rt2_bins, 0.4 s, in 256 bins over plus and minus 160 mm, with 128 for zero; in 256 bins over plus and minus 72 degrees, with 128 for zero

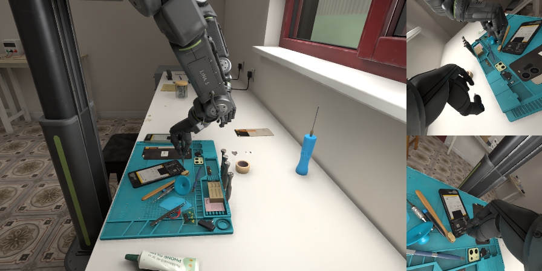R 303 -224 833, 1 5 -100, -86 51 2, 1, tips 13 30 105, 19 40 105, 5 47 106, -8 35 52, -18 33 47. L 434 -70 845, -6 0 -100, -13 99 1, 14, tips 14 -21 91, 14 -59 92, 5 -37 63, -8 -33 55, -18 -33 50. Base. Camera 324 -808 1180, 6 89 -45, 100 -6 2

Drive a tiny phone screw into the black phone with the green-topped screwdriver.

0 129 127 128 128 128 163 255 128 128 128 128 128 128 128 128 128 128 128 128 128 128 128 128 128 128 128 128 128 210 128 128 128 128 128 128 128 128 128 128 128 128 128 128 128 128 128 128
